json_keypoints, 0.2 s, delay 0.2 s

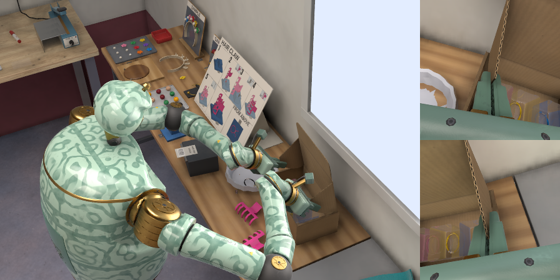R 573 -259 147, 70 -11 -71, -17 -99 -1, 2. L 602 -49 151, 82 -4 -57, -5 -100 0, 1. Base. Camera -261 -1221 1479, 35 68 -64, 85 -51 -8
{"right": {"points": [489.0, -244.9, 231.9, 574.8, -247.8, 147.3, 571.1, -269.2, 147.1]}, "left": {"points": [503.5, -43.4, 219.0, 601.4, -59.3, 150.7, 602.5, -38.0, 150.6]}, "base": [0.0, 0.0, 0.000]}

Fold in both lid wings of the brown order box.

{"right": {"points": [455.1, -245.3, 180.3, 560.4, -246.0, 121.5, 557.3, -269.5, 121.1]}, "left": {"points": [475.5, -36.9, 164.6, 587.4, -59.0, 125.4, 589.6, -35.4, 125.5]}}
